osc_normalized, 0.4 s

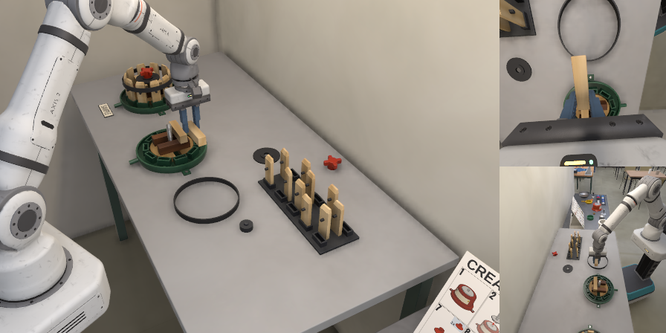R 636 120 157, -1 -1 -100, -93 38 0, 22. Base. Camera -175 -759 896, 62 51 -60, 62 -78 -2

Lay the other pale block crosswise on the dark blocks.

[0.039, 0.595, -0.020, 0.004, -0.003, -0.025, 0.78, 0.000, 0.000, 0.000]
